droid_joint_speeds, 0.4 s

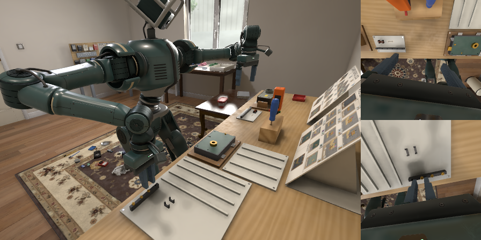R joints 96 83 -113 119 -97 75 -144, 349 -379 56, -1 0 -100, 1 -100 0, 18. L joints 88 55 -68 113 -82 110 -132, 401 237 246, -1 0 -100, -22 -98 0, 110. Torso joints 380. Base. Camera 699 -649 454, -57 71 -42, 79 61 -3

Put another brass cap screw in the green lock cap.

[-0.01, 0.01, 0.00, -0.01, -0.01, -0.01, -0.02, 0.84, 0.00, 0.00, 0.00, 0.00, 0.00, 0.00, 0.00, 0.00, 0.000, 0.000, 0.000, 0.000]
